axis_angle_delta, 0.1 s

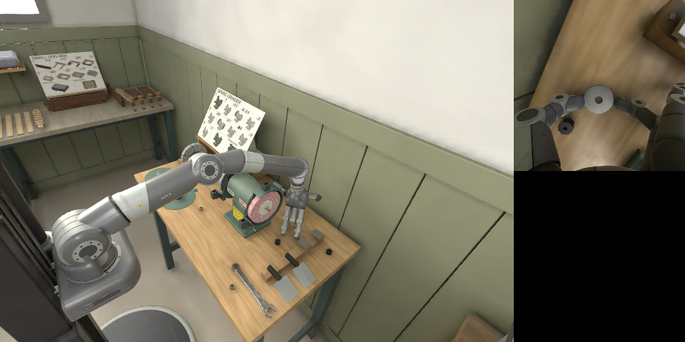R 836 -121 5, 7 -16 -98, -89 -46 1, 47, tips 0 -36 158, 30 122 159, 0 34 160, -30 123 159. Base. Camera 125 -645 882, 52 62 -58, 79 -61 5

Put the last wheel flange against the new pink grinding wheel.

position: -0.1 0.0 -0.2; rotation: 0.18 -0.93 -0.31 0.1; gripper: 3.9; thumb: 0.0 0.1 0.0; index: 0.0 0.2 -0.2; middle: 0.0 -0.5 0.0; ring: 0.0 0.2 -0.2
base: 0.0 0.0 0.0
